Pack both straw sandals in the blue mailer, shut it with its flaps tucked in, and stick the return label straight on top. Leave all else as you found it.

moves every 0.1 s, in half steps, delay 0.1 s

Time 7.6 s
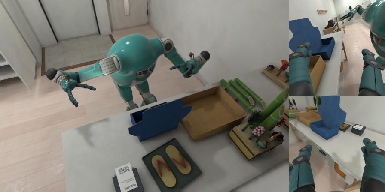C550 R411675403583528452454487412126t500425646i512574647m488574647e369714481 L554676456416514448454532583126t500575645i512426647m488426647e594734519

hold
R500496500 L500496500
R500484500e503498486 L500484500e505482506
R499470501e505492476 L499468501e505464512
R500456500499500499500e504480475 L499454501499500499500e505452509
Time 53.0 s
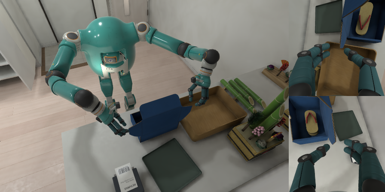C550 R472666345563576486516470406036t500473646i512526647m488526647e383643402 L563664382477586454453531583036t500527646i512474647m488474647e563647474

R534548507t500506500m500495500e520516501 L482554489497500500500t500495500i500505500m500505500
R532544508t500503499i500498499 L481550488t500495500i500505500m500505500
R529544511t500508497i500494498m500494498 L481550491t500495500i500505500m500505500
R526544511t500505500i500495500m500495500 L481546491t500495500i500505500m500505500
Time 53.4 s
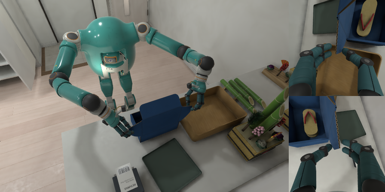C550 R480676346563576487517470406023t500480645i512520646m488520647e388648403 L558675380478585452453533582023t500520646i512480647m488480647e563655476

R518526508 L487530495t500495500i500505500m500505500
Rt500502501i500497501m500497501 L496510498t500495500i500505500m500505500
Rt500504500i500496500m500495500 Lt500495500i500505500m500505500
Rt500505500i500495500m500495500 Lt500495500i500505500m500505500
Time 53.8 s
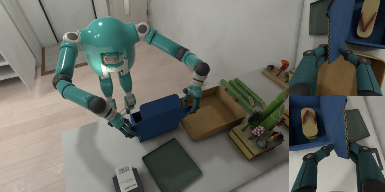C550 R483680348564576487517470406013t500485645i512515647m488515647e389649403 L556680379478585452453533582010t500514646i512486647m488486647e563657476

Rt500505500i500495500m500495500 Lt500495500i500505500m500505500
R500502500501502501500t500505500i500495500m500495500 L500502500500498500500t500495500i500505500m500505500
R498500507507512502500t500505500i500495500m500495500 L497500506507486505500t500497500i500505500m500505500
R497500514514522503500t500504500i500494500m500494500 L492500512514474506500t500497499i500502499m500502499
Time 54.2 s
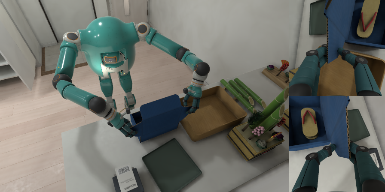C550 R482680348563577486515471406002t500491645i512510647m488510647e389649403 L556680379478585452451533581001t500509646i512491647m488491647e563657476

R497500517517528503500t500504498i500497498m500496498 L491500514517470509500t500491496i500506497m500507497
R498500518517528503500t500509495i500493496m500491495 L488500514517468512500t500486492i500509495m500511494
R501500518517528501500t500514492i500491495m500487493 L488500511515468513500t500485492i500510496m500513494
R501500518517528501500 L485498511514468515500m500514493
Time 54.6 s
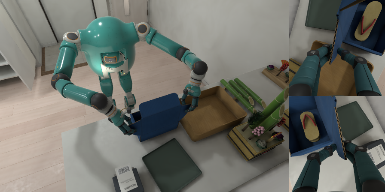C550 R482680351559579484499481402000t500492645i512508646m488510647e388649403 L555680382482589458434521572000t500508645i512493646m488491647e563657476

R502500520518528499500m500485493 L484498509512470516500
R504500519517528498500 L484500509511470517500m500515493
R508500520517528495500 L483500508511468517500
R511500520517528495500e496498501 L480500508509468519500
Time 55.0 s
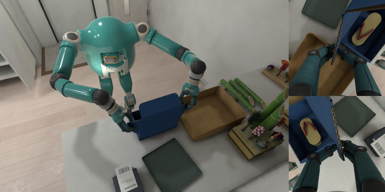C550 R481680355556581482476495403000t500494644i512507646m488510647e386649403 L552680385481591463416505554000t500507645i512494646m488491646e562657475

R512500519517528492500e497498500 L480500505506470519500
R512500519516526491500 L479502503505470520500e494518500
R512502519516526491500i500491496m500487495 L480502502505470520500m500513495
R513502518515528489500 L480502502503470521500
